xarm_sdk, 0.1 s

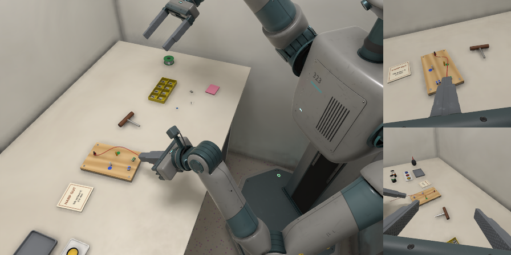R 483 -472 282, 80 31 -51, 28 -95 -13, 128. L 635 -140 81, 54 -63 -56, -76 -65 0, 0. Camera 653 364 768, -22 -62 -75, -94 34 0
right.set_servo_cartesian([483.2, -472.4, 281.8, -166.0, -58.3, 4.5])
right.set_gripper_position(850)
left.set_servo_cartesian([634.7, -139.5, 81.5, -179.8, -55.9, -49.4])
left.set_gripper_position(0)

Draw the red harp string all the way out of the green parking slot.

right.set_servo_cartesian([483.1, -472.6, 281.8, -166.1, -58.3, 4.6])
left.set_servo_cartesian([637.9, -135.5, 81.4, -180.0, -56.2, -49.7])
